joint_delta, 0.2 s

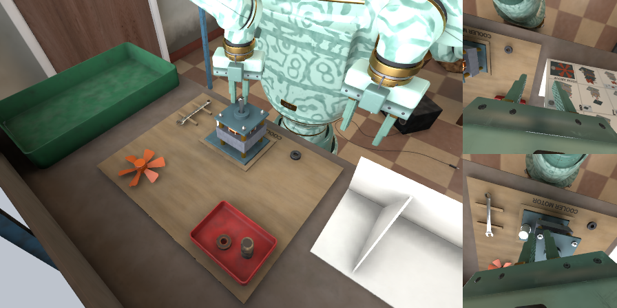R joints 130 18 -104 124 -96 86 -133, 361 -34 950, 1 0 -100, -47 88 0, 18. L joints 150 66 -114 137 151 -109 103, 352 260 1012, 0 0 -100, -1 100 0, 52. Torso joints 226. Base. Camera 777 320 1375, -47 -44 -76, -66 75 -3

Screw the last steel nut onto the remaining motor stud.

R499498500499500500505482 B500500500
